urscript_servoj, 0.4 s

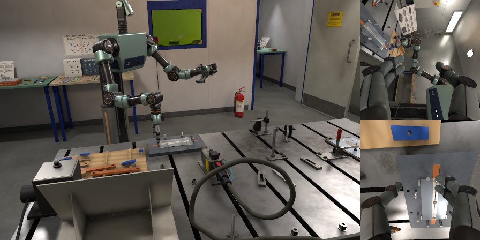R joints 16 16 86 15 -103 -129, 499 -339 92, -1 -1 -100, -62 78 0, 68, tips 0 -46 146, 12 39 147, -12 39 147. L joints 30 19 74 107 -99 100, 545 143 370, -6 -100 -4, -7 -4 100, 64, tips 0 41 146, 12 -40 147, -12 -40 147. Torso joints 848. Base. Camera 1293 -1522 707, -45 83 -34, 88 46 -4
servoj([0.2785, 0.2710, 1.5060, 0.2607, -1.7934, -2.2592]) # right
rq_move(117) # right
set_thumb([0.000, -0.046, 0.146]) # right
set_index([0.012, 0.039, 0.147]) # right
set_middle([-0.012, 0.039, 0.147]) # right
servoj([0.5203, 0.3266, 1.2941, 1.8634, -1.7297, 1.7519]) # left
rq_move(125) # left
set_thumb([0.000, 0.041, 0.146]) # left
set_index([0.012, -0.040, 0.147]) # left
set_middle([-0.012, -0.040, 0.147]) # left
set_torso([0.848])
set_base([0.000, 0.000, 0.0000])

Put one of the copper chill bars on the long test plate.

servoj([0.0976, 0.6269, 1.5678, 0.6221, -1.6752, -2.2422]) # right
rq_move(164) # right
set_thumb([0.000, -0.031, 0.146]) # right
set_index([0.012, 0.028, 0.147]) # right
set_middle([-0.012, 0.028, 0.147]) # right
servoj([0.5213, 0.3261, 1.2929, 1.8622, -1.7298, 1.7516]) # left
rq_move(126) # left
set_thumb([0.000, 0.041, 0.145]) # left
